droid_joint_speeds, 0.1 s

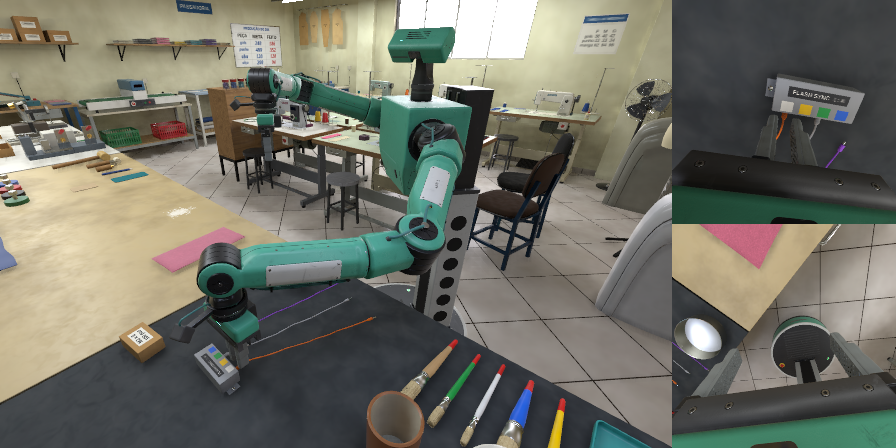R joints 107 7 -87 80 -74 98 -105, 573 75 1146, 0 0 -100, 0 -100 0, 110. L joints 59 59 -47 58 -112 95 -148, 629 663 900, 0 1 -100, 64 -77 -1, 16. Torso joints 624. Camera 500 1119 1425, -12 -88 -47, -99 14 0

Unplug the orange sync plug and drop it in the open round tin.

[0.00, 0.00, 0.00, 0.00, 0.00, 0.00, 0.00, 0.00, -0.04, -0.03, -0.02, -0.07, 0.00, -0.09, -0.03, 0.85, 0.000]
